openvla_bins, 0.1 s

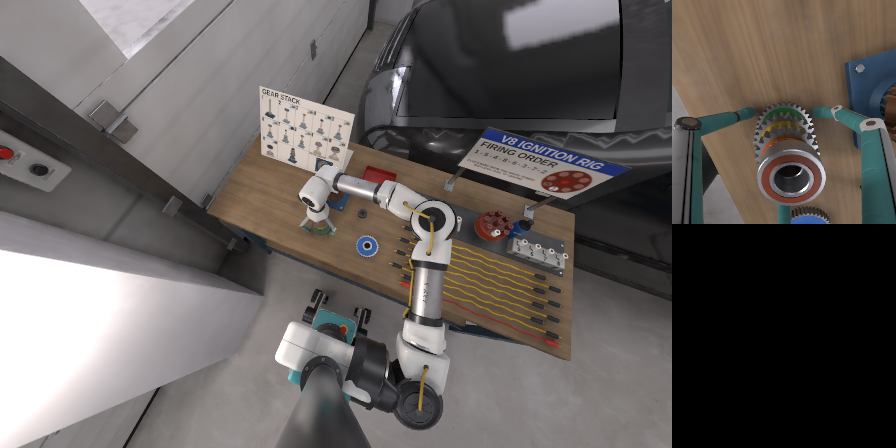R -65 8 975, 1 36 93, 92 -36 13, 94, tips 0 -53 199, 46 27 200, -46 27 200. Camera 924, 0 -36 -93

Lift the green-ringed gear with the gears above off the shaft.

128 128 127 128 128 128 153 128 129 128 129 128 128 128 128 128
